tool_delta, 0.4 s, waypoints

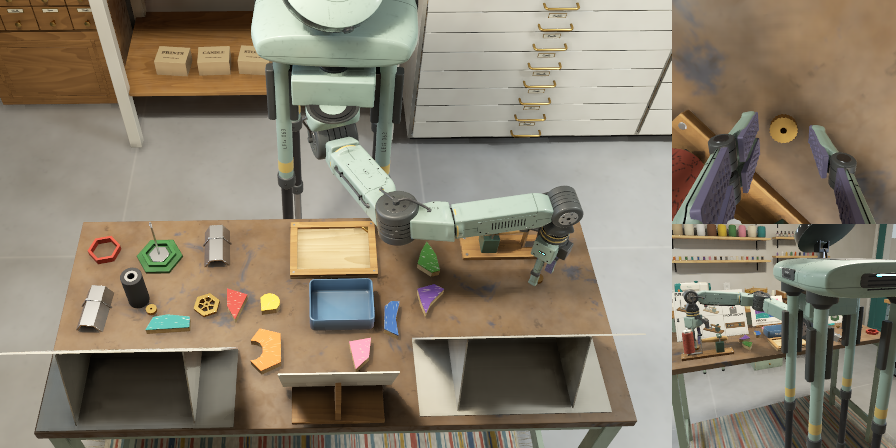R 506 1512 1061, 0 100 0, -62 0 -79, 46. Base. Camera 1551, 1 78 62, 100 -1 0

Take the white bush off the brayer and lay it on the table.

R494483391500500500500 B500500500
